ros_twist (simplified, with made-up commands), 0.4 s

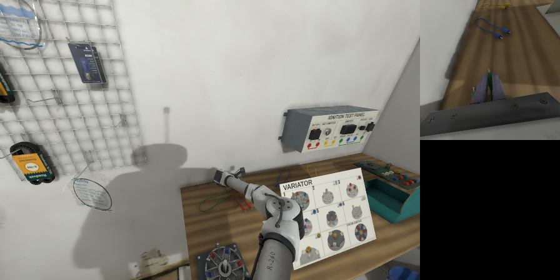R 901 -273 37, 29 -77 -57, -94 -35 1, 12. Base. Camera 262 -6 630, 91 -6 -41, -7 -100 0

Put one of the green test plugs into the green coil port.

twist: {linear: {x: 0.002, y: -0.137, z: 0.147}, angular: {x: 0.00, y: 0.00, z: 0.04}}
gripper: {position: 0.000}
cmd_vel: {linear: {x: 0.000, y: 0.000}, angular: {z: 0.000}}
